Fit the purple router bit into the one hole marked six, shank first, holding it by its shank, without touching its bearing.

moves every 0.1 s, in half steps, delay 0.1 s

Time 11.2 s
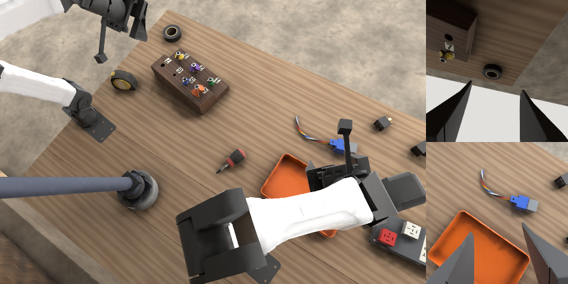C567 R549667307500585553599491514075 L423667405532587538417506556075

hold
R494500509500494502500
R482500524501486504500
R462498549502472509500
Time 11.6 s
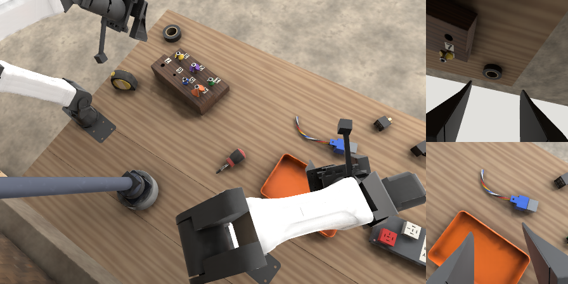C567 R548667307499585553598492515075 L423667405532587538417506556075

R438498572503458513500
R417496589502448517500
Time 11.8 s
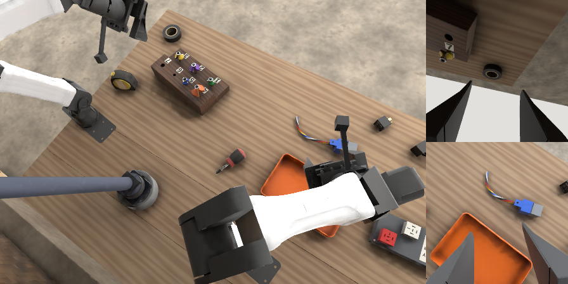C567 R546667310495585553598493520075 L423667405532587538417506556075

R404498603501440521500
R394498609501436523500
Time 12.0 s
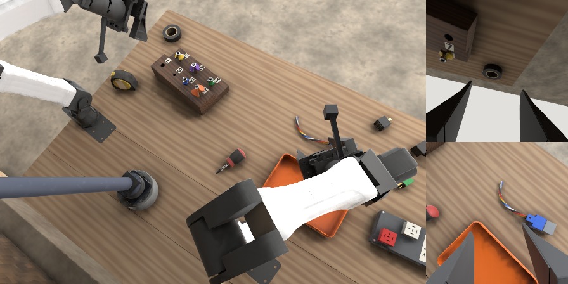C567 R540667317483584552594497534075 L423667405532587538417506556075

R390502610499434522485
R388504609499436520500
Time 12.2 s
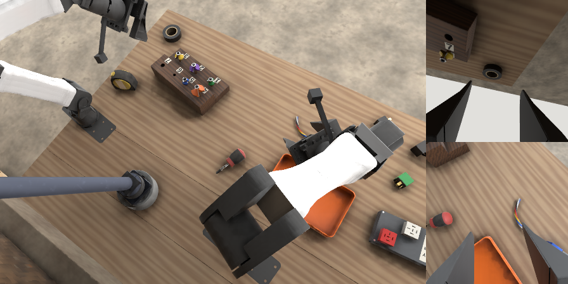C567 R531667326469582548586503551075 L423667405532587538417506556075

R388504609500438518471
R388506609500442518500
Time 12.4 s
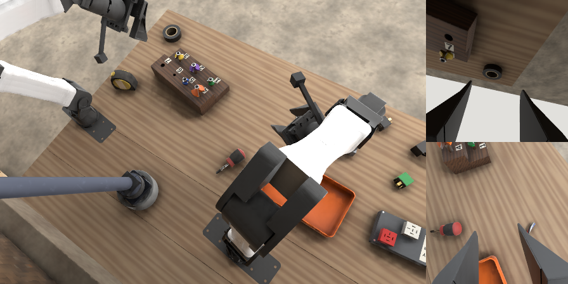C567 R522667335456580540574508566060 L423667405532587538417506556075

R388508609502446517485
R390512610505448515500
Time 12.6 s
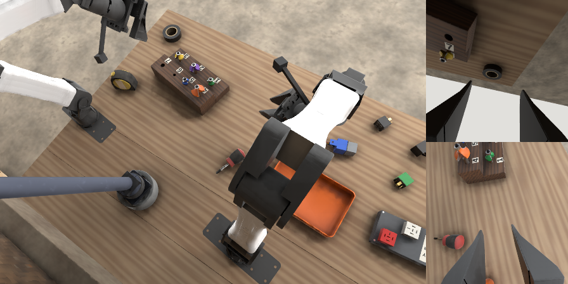C567 R513667345445577532561511578044 L423667405532587538417506556075

R390514610507452512485
R392516610510454511500
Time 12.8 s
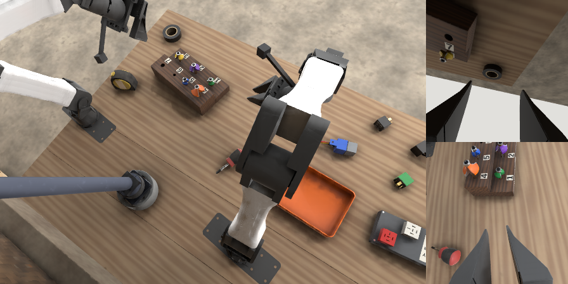C567 R504668354438575524548512587029 L423667405532587538417506556075

R393516606514458510500
R399518597517464508500
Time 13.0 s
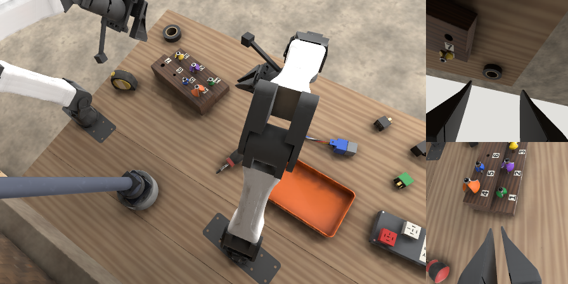C567 R495669363433572517536511593014 L423667405532587538417506556075

R408518585517470508500
R427516567513476507500
